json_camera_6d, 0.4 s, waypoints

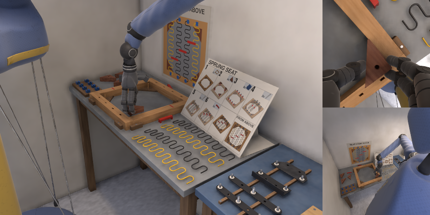R -137 -4 1392, 0 89 45, -17 44 -88, 36, tips 0 -30 176, 15 30 178, -15 28 178. Base. Camera 696, 0 -89 -45
{"arm": {"position": [-0.137, -0.004, 1.392], "rotation": [0.985, 0.081, -0.153, -0.173, 0.445, -0.879], "gripper": 0.036, "thumb": [0.000, -0.030, 0.176], "index": [0.015, 0.030, 0.178], "middle": [-0.015, 0.028, 0.178]}, "base": [0.000, 0.000, 0.000]}

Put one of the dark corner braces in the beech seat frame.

{"arm": {"position": [-0.141, -0.001, 1.393], "rotation": [0.986, 0.070, -0.150, -0.165, 0.440, -0.883], "gripper": 0.021, "thumb": [0.000, -0.021, 0.174], "index": [0.015, 0.022, 0.176], "middle": [-0.015, 0.021, 0.176]}, "base": [-0.001, 0.000, 0.000]}
